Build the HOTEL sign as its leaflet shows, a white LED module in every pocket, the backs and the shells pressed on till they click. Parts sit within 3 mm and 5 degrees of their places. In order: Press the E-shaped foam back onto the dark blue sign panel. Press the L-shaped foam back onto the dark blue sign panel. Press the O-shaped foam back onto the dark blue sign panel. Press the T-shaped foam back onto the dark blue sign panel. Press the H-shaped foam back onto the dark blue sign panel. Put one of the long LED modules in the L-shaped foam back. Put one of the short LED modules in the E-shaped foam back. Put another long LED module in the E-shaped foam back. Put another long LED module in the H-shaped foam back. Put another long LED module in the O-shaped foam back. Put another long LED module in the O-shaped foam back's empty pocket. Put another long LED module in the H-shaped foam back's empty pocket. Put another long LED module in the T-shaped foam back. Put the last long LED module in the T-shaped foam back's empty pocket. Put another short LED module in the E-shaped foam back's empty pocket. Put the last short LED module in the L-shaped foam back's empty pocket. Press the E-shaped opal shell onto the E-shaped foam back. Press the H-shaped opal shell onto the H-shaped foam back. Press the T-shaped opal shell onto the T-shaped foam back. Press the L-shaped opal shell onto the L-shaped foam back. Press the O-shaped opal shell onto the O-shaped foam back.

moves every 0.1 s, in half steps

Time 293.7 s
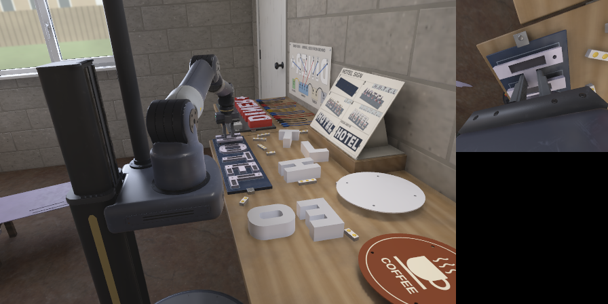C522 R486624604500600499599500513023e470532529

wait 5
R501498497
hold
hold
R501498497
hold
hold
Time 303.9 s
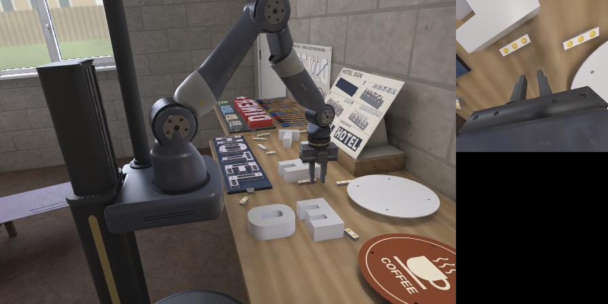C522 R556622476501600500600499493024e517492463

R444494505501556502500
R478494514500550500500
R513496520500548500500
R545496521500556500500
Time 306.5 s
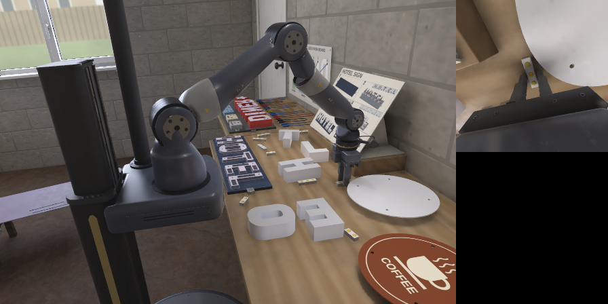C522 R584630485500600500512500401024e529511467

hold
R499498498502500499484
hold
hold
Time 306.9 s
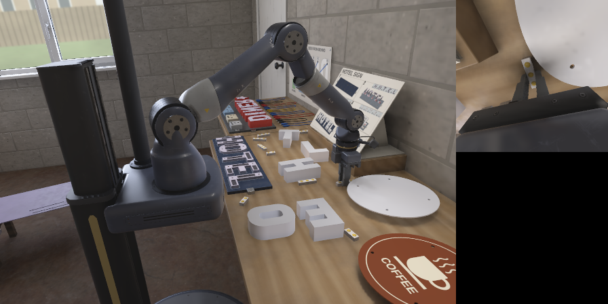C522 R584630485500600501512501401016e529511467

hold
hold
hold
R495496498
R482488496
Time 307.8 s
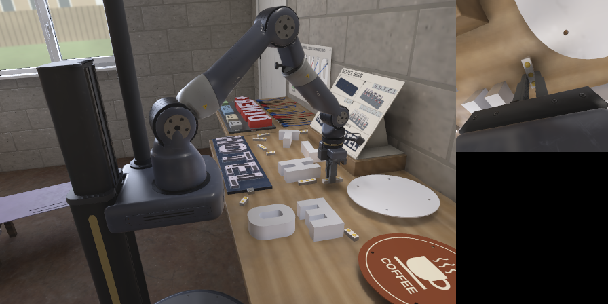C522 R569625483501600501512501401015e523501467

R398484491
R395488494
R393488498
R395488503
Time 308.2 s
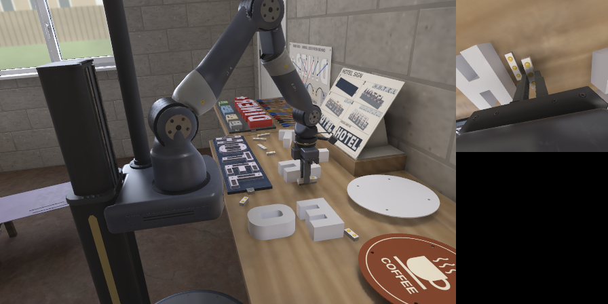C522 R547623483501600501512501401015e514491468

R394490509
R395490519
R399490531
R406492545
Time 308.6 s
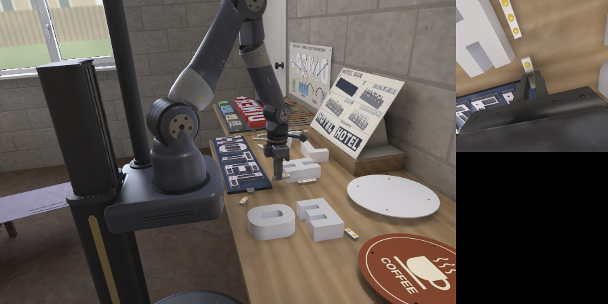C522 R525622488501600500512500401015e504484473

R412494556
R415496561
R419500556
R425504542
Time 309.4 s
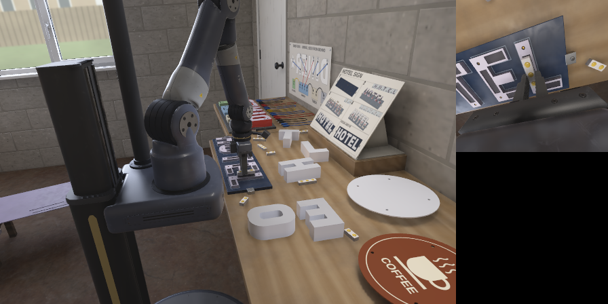C522 R498623503500600500513500401015e488483488

R497506499
hold
R501500497
R499500498
R499500498
hold
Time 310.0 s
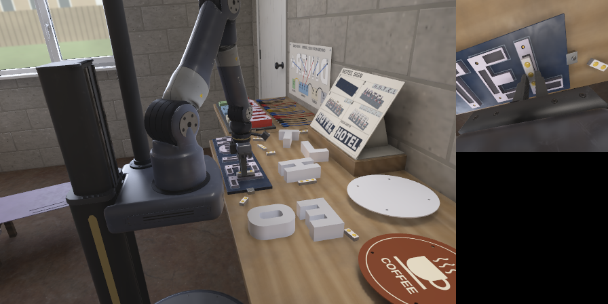C522 R498624503500600500513501401015e488484489

hold
hold
hold
R501500497
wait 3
R501502497
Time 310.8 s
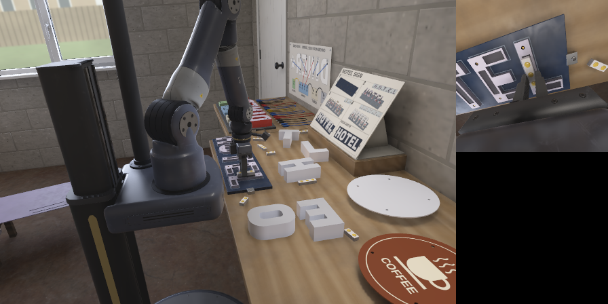C522 R498624503500600500513501401015e488484489

R501504497
R501506497
R501506497
R499506498
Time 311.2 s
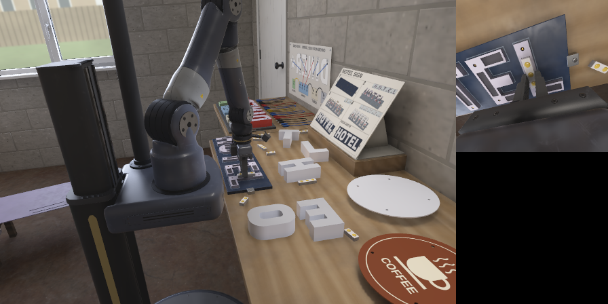C522 R499625503500600500513501401015e489485490

R499506498
hold
hold
R499500498500500500510
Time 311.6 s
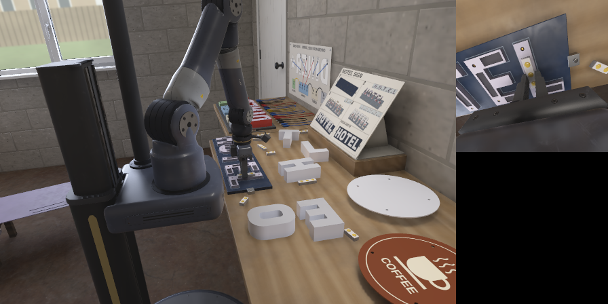C522 R499626503500600501513501401015e490485491

R499500498500500500509
hold
hold
R501496497
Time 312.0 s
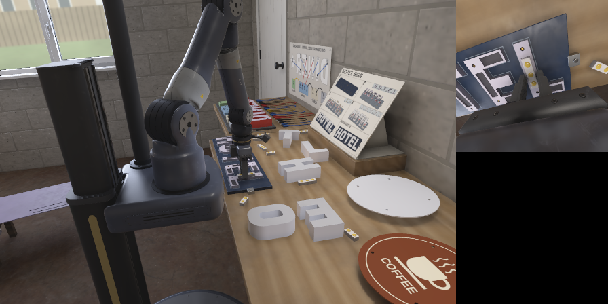C522 R499626503500600500513500401024e490486491

R501482497
R504468491500504500500
R519466472500512500500
R536472449500522500503
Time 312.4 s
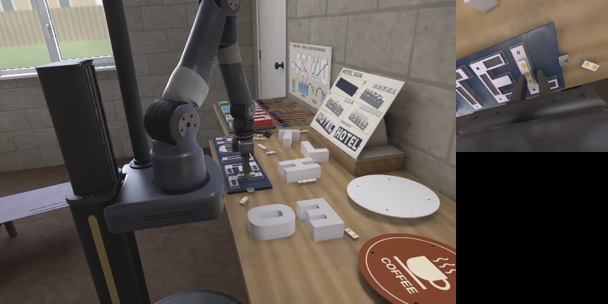C522 R501620499500600501506501400024e488481485

R551480430500530500500
R560488416500536500500
R563494414500536500500
R564496412499538498500
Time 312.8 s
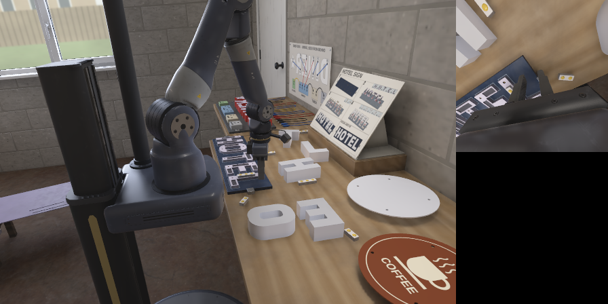C522 R514618482500600501480501402027e496479472

R564496412499538498500
R564496412498538501500
R566496411498538501500
R564496412499538498500
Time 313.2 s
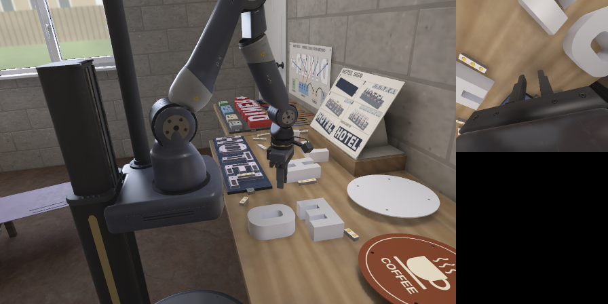C522 R528617463499600501453501412027e503479458

R562496413499538498500
R564496412497538499500
R566496411497538499500
R563498414499538498500
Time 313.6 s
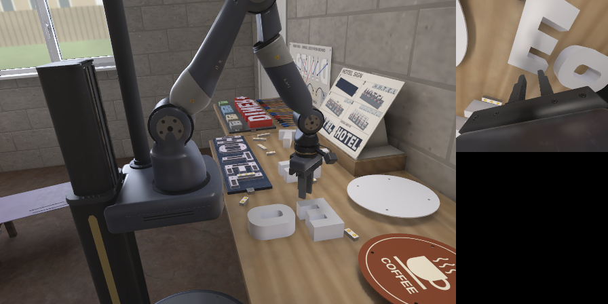C522 R542616445500600501430501428027e508481445

R563498414500536500500
R564498412498538501500
R562500415497538499500
R562502415499536498500
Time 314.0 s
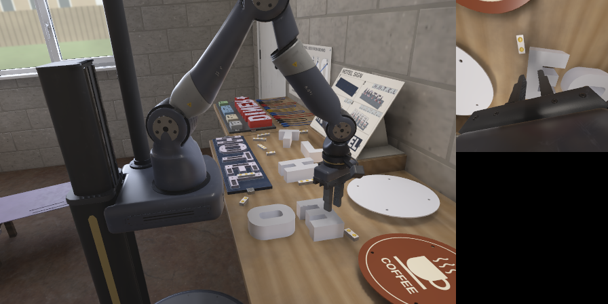C522 R556616426500600501413500451027e513485434

R554504426499532498500
R544506438499526498500
R529506460499518498500
R515506476500510500500
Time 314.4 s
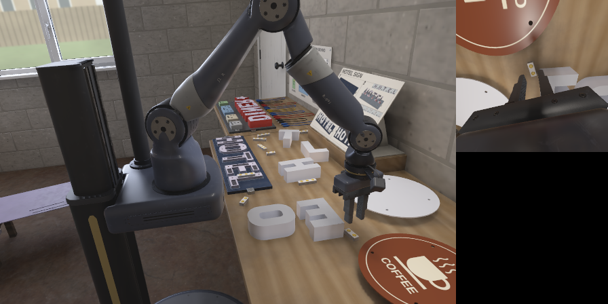C522 R565617415500600501406501467027e517491426

R506506490
hold
R498500501
R498500501
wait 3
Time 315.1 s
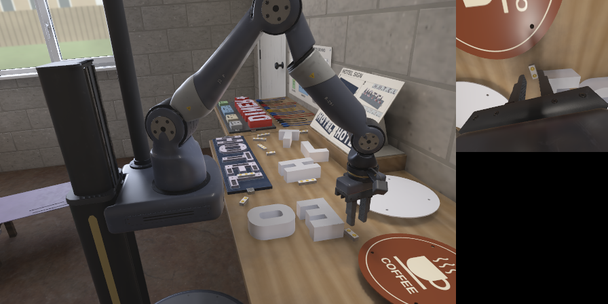C522 R565618414500600501406501467027e518492425

hold
hold
R496498502
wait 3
R497516499
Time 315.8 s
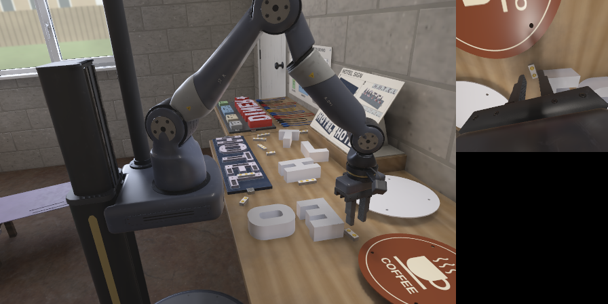C522 R565618414500600501406501467027e518492425

R497532499
R496544500
R496546502
R496538502
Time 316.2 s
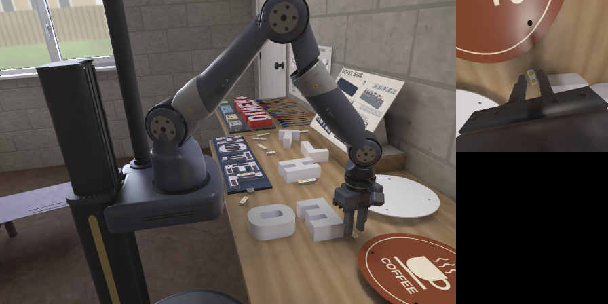C522 R565627414500600501406500467027e522497424

R497524499
R499510498
hold
hold
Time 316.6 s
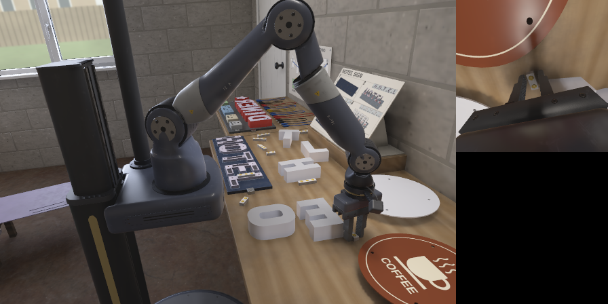C522 R565630414500600501406500467027e524500424

R498498501500500500481
hold
hold
hold
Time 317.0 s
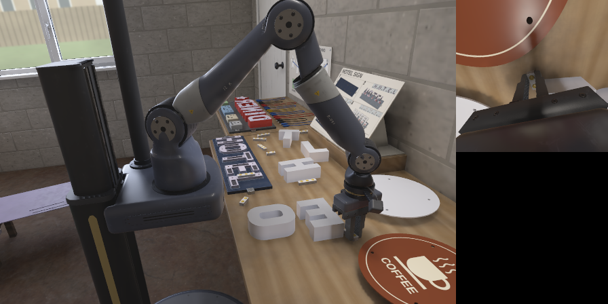C522 R565630414500600501406500467015e524500424

hold
hold
R500494500
R504480500499502498500
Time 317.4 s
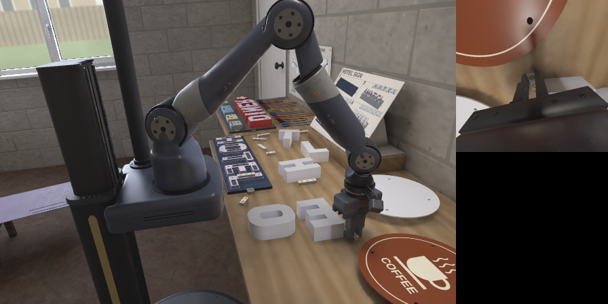C522 R565629414500600501405501467015e524499424

R509466504
R518456522500502500500
R524452541
R508456566500504500500
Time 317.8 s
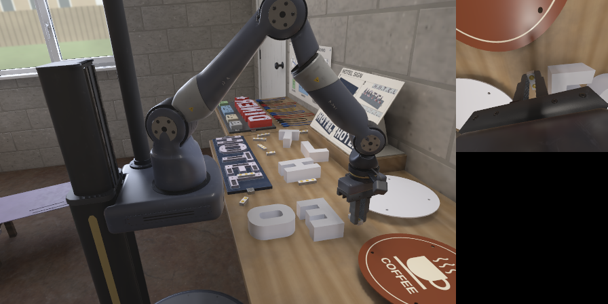C522 R569620420501600500405501469015e521495428

R483462588500504500500
R463474597500504500500
R453486595501506502500
R446494594501506502500
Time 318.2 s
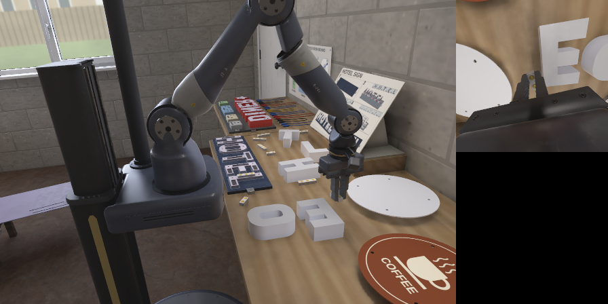C522 R561616441500600500404500473015e516488440

R441498594502506499500
R439498594502506499500
R439500589
R437500590501504502500
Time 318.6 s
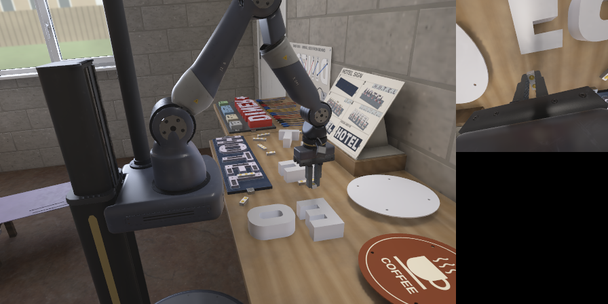C522 R548616461501600500403501476015e511484452

R437500590501506502500
R435500591500506500500
R437502590502506499500
R437500590503506501500
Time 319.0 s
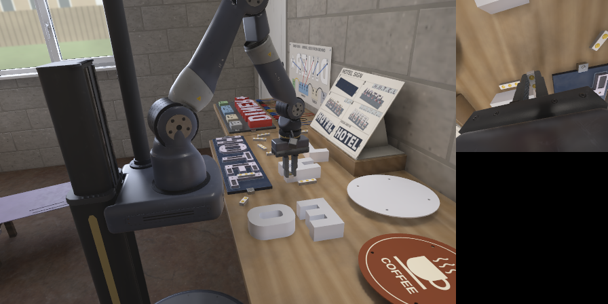C522 R536616479501600500402501480015e504482465

R439500589
R437502590501504502500
R437506590500506500500
R439510591502506499500
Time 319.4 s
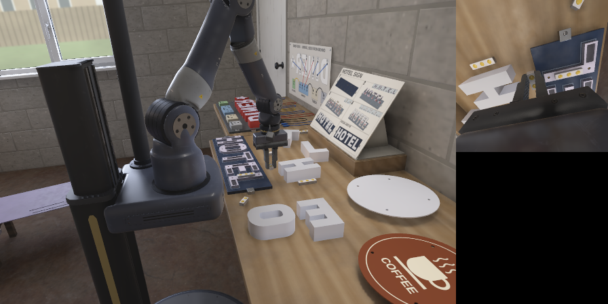C522 R521617501501600500401501485015e497482478

R443514589503504501500
R453518577501504502500
R463520563501504502500
R477520537
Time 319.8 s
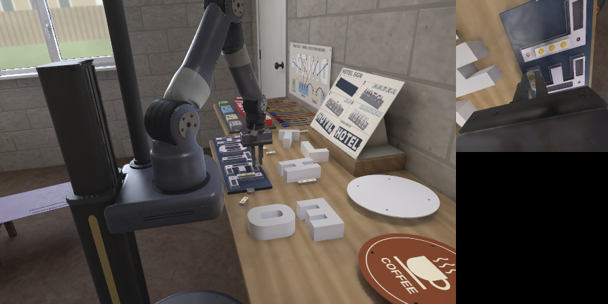C522 R511621516500600500401500487015e491486490

R490516519
R497512506
R498506501
R499502498
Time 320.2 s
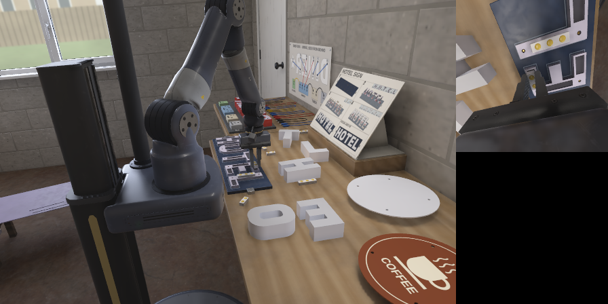C522 R511624518500600500401500488015e491488493

hold
R499500498
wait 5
R501498497
hold
R501500497
hold
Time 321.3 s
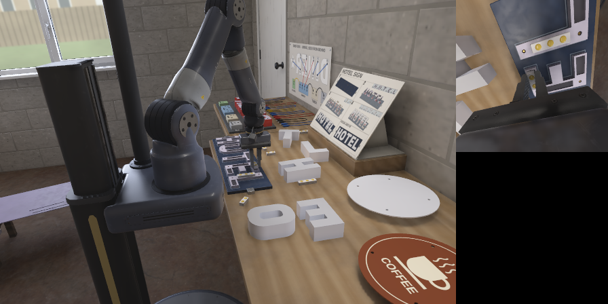C522 R511624518500600500401500487015e492488493

hold
R499502498
R499504498
R499506498
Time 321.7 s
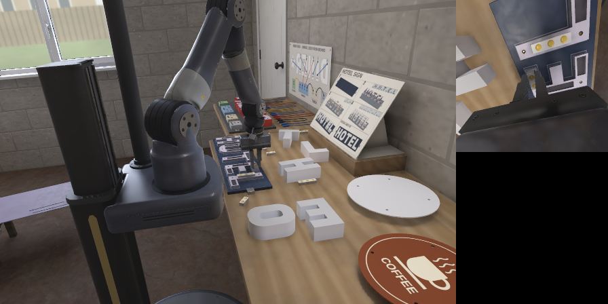C522 R511625518500600500401500487015e492489493

R499506498
R499506498
R499506498
hold
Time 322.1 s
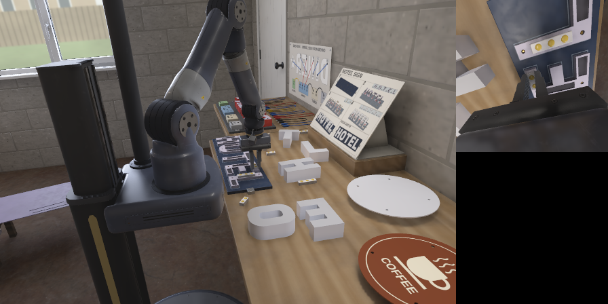C522 R511626518500600501401500488015e492490494

hold
R499502498
hold
R499498498500500500500
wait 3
R499500498500500500510
R499500498500500500509
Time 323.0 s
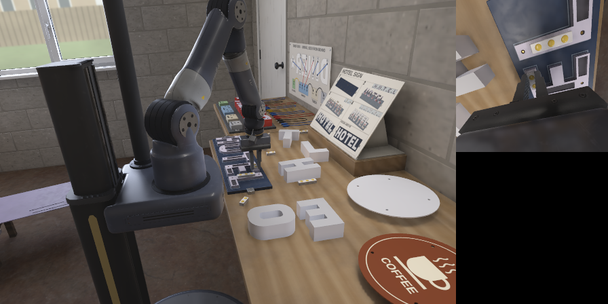C522 R511626518500600501401500488015e493490494

hold
hold
R501496497
R503484496
R504470495
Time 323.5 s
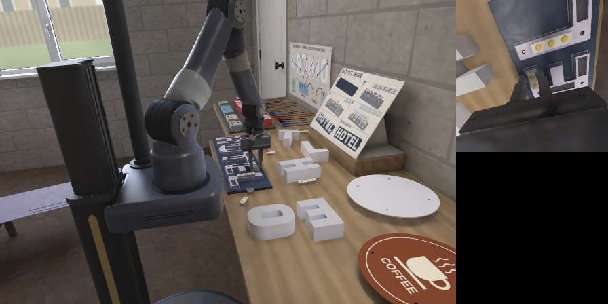C522 R511626518500600501401500488024e492489493

R525456482
R550448467500500500540
R573454454500500500540
R586470448500498500540
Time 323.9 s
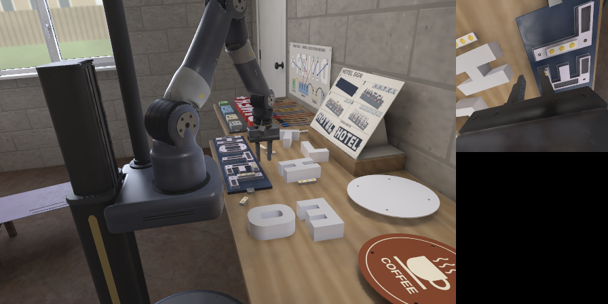C522 R520615512500600501401500487035e493483484

R592486442499498498540
R591500441499498498533
R593512440
R587522443
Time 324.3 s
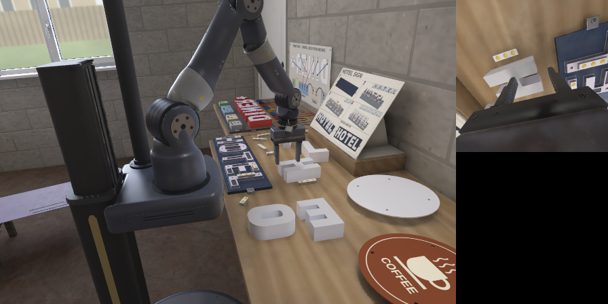C522 R540615500500600501401500486071e504485475

R574532452
R556536464
R533534478
R515526490
